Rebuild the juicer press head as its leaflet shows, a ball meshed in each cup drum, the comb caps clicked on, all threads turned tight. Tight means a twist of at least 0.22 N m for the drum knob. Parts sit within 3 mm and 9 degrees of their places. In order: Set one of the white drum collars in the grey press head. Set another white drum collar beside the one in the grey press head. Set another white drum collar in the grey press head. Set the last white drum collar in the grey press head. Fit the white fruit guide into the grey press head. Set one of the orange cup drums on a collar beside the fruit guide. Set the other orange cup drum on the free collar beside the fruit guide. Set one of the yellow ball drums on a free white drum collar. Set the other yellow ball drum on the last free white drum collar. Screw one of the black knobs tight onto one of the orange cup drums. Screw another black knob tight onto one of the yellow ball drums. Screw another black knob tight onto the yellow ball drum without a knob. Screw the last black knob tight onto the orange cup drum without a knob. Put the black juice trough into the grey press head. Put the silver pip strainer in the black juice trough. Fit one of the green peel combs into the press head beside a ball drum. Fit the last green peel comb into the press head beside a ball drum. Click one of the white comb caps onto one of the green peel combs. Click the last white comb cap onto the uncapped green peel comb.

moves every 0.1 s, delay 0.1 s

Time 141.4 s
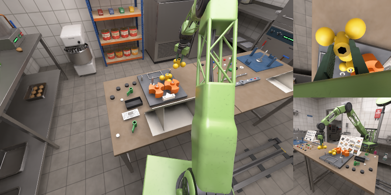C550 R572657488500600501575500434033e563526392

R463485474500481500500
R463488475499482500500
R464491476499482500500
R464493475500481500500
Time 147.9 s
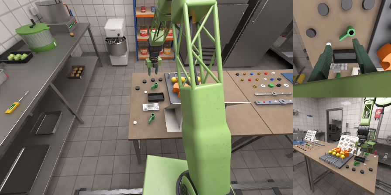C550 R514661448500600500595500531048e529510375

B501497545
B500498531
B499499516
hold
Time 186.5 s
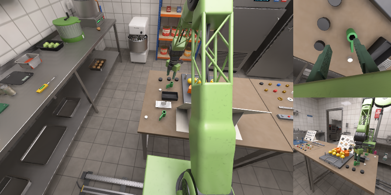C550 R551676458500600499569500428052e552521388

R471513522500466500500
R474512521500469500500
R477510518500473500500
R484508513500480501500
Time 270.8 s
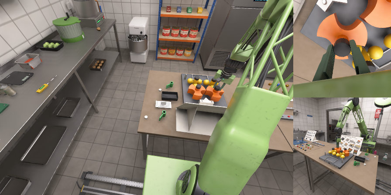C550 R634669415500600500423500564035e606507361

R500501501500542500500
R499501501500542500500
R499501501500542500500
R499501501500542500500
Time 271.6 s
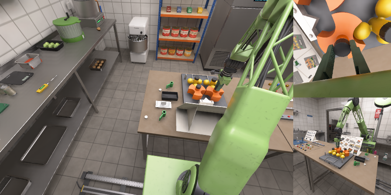C550 R634669415500600500529500596035e606507362

R499501501500542500500
R499501501500543500500
R500501501500543500500
R500501501500542500500
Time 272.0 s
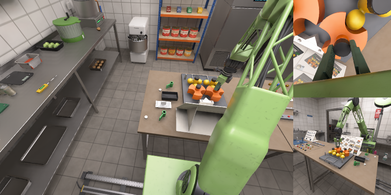C550 R634669415500600500579500561035e606507362

R500501501500542500500
R499501501500542500500
R499501501500542500500
R500501501500543500500
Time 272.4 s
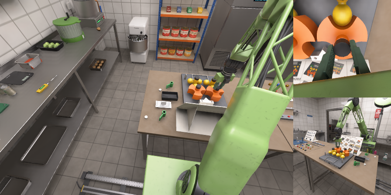C550 R634669415500600500600500504035e606507362

R500501501500543500500
R500501501500542500500
R500501501500542500500
R500501501500542500500
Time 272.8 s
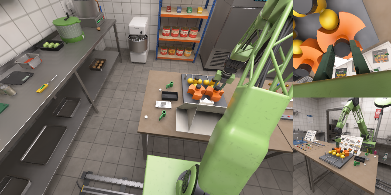C550 R634669415500600500584500445035e606507362

R499501501500542500500
R499501501500543500500
R500501501500543500500
R500501501500542500500
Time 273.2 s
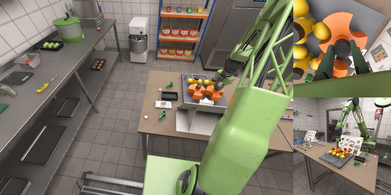C550 R634669415500600500537500407035e606507362

R500501501500542500500
R499501501500543500500
R499501501500543500500
R499501501500542500500
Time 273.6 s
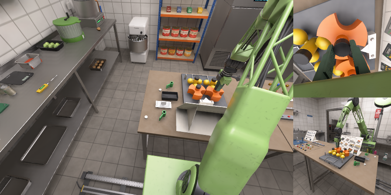C550 R634669415500600500476500403035e607507362

R500501501500542500500
R500501501500542500500
R499501501500542500500
R499501501500543500500
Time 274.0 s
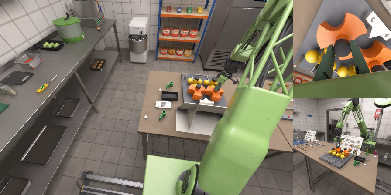C550 R634669415500600500424500435035e607507362

R499501501500543500500
R499501501500542500500
R499501501500542500500
R499501501500537500500
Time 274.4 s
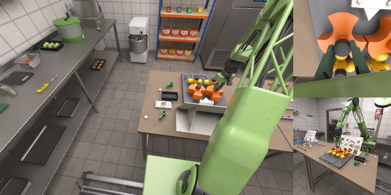C550 R634669415500600500400500491035e606507362

R499501501500522500500
hold
hold
R500500500
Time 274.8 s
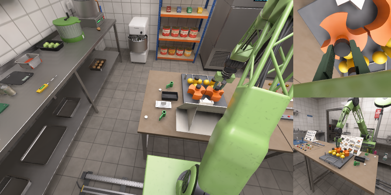C550 R634669415500600500403500525035e606507362

hold
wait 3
R500500500500500500512
hold
hold
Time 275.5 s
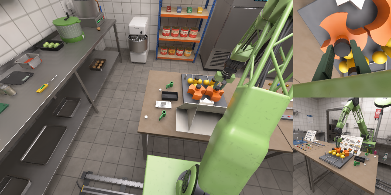C550 R634669415500600500403500525042e606507361

hold
R500500500500491500500
R499501501500475500500
R499501501500464500500
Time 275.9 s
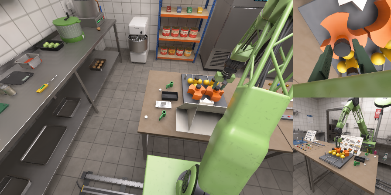C550 R634669415500600500401500515047e606507361

R500501500500460500500
R500500500500459500500
R500500500500459500500
R500500500500459500500
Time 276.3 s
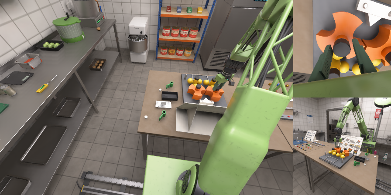C550 R634669415500600500410500457047e606507362

R500500500500459500500
R500500500500459500500
R500500500500459500500
R501500500500459500500
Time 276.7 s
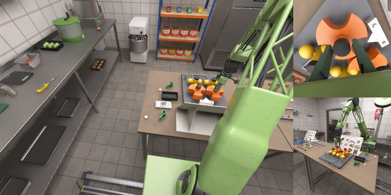C550 R634669415500600500450500413047e606507362

R500500500500459500500
R500500500500459500500
R500500500500459500500
R500500500500459500500
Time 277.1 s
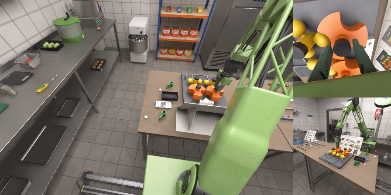C550 R634669415500600500509500400047e606507362

R500500500500459500500
R500500500500459500500
R500500500500459500500
R500500500500459500500
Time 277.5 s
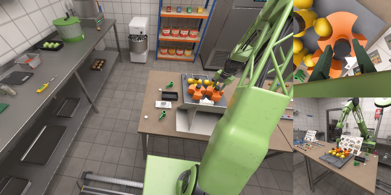C550 R634669415500600500564500424047e606507362

R500500500500459500500
R500500500500459500500
R500500500500459500500
R500500500500459500500
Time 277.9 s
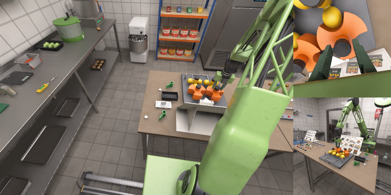C550 R634669415500600500597500474047e606507362

R500500500500459499500
R500500500500459499500
R500500500500459500500
R500500500500459500500
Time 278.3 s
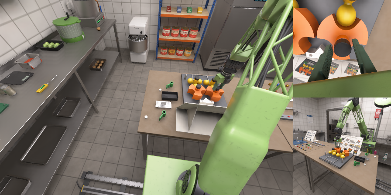C550 R634669415501600500594499534047e606507362

R500500500500459500500
R500500500500459500500
R500500500500460500500
R500500500500460500500
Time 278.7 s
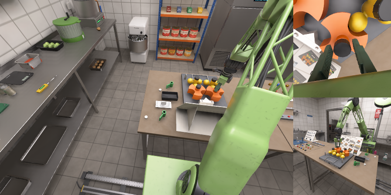C550 R634669415500600500557500582047e606507362

R500500500500459500500
R500500500500459500500
R500500500500459500500
R500500500500459500500
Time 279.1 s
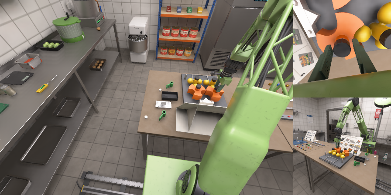C550 R634669415500600500501500600047e607507362

R500500500500459500500
R500500500500459500500
R500500500500459500500
R500500500500471500500
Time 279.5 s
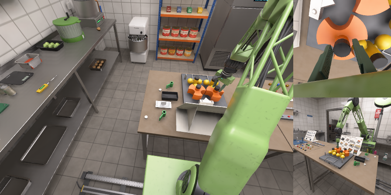C550 R634669415500600500443500582047e607507362

R500500500500488500500
hold
R500500500500500500500
R500500500500500500460
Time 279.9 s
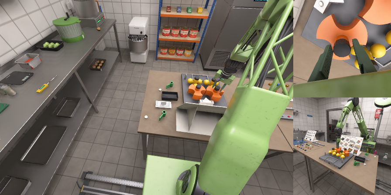C550 R634669415500600500429500571047e607507362

R500500500500500500460
R500500500500500500460
R500500501500500500490
R500500500500501500490
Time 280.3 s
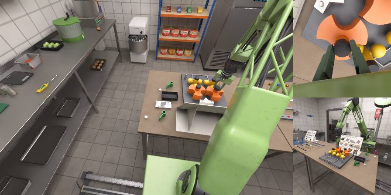C550 R634669415500600500429500570035e607507362

R500500501500512500490
R500500500500528500500
R500500501500538500500
R500500500500541500500
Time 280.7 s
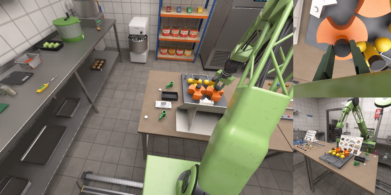C550 R634669415500600500450500587035e607507362

R500500500500541500500
R500500500500542500500
R500500500500542500500
R500500500500541500500
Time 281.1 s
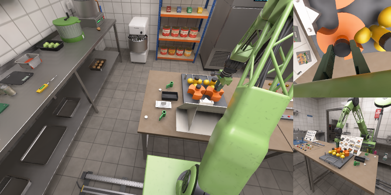C550 R634669415500600500510500600035e607507362

R500500500500541500500
R500500500500541500500
R500500500500541500500
R500500500500541500500
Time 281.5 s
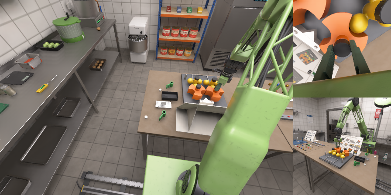C550 R634669415500600501565500576035e606507362

R500500500500541500500
R500500500500541500500
R500500500500541500500
R500500499500541500500
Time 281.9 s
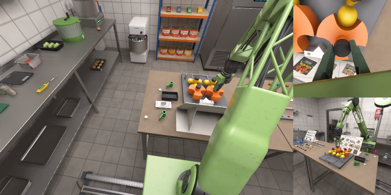C550 R634669415500600500597500526035e606507362

R500500499500541500500
R499500499500541500500
R499500499500541500500
R499500499500542500500
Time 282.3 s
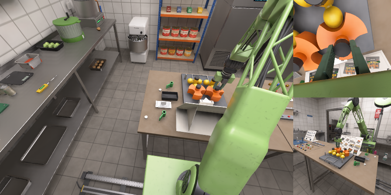C550 R634669415500600500594500466035e606507362

R499500499500542500500
R499500499500541500500
R499500499500541500500
R499500500500541500500
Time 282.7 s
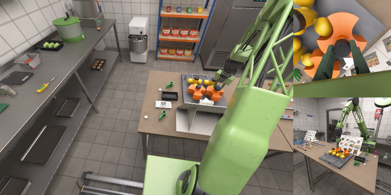C550 R634669415501600500557500418035e606507362

R499500500500541500500
R499500500500541500500
R499500500500541500500
R499500500500541500500
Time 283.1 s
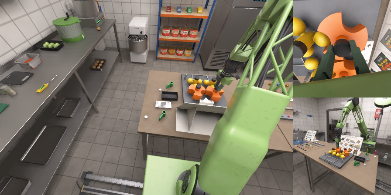C550 R634669415500600500499500400035e606507362

R499500500500541500500
R499500500500541500500
R499500500500541500500
R499500500500541500500
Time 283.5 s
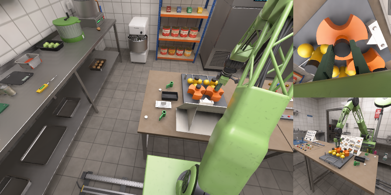C550 R634669415500600499442500418035e606507362

R499500500500541500500
R499500501500541500500
R499500501500541500500
R499500501500541500500
